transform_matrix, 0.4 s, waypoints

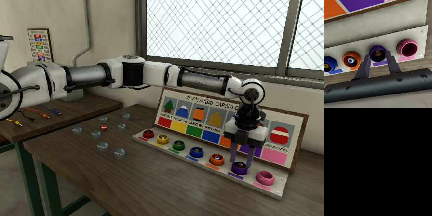R 742 -376 48, 1 -1 -100, 2 -100 1, 38. Base. Camera 137 -526 416, 75 58 -33, 62 -79 2
matrix: 1.000 0.023 0.008 0.742 0.023 -1.000 -0.007 -0.376 0.008 0.007 -1.000 0.048; gripper: 0.038
base: 0.000 0.000 0.000

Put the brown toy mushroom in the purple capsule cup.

matrix: 1.000 0.023 0.008 0.742 0.023 -1.000 -0.008 -0.376 0.008 0.008 -1.000 0.069
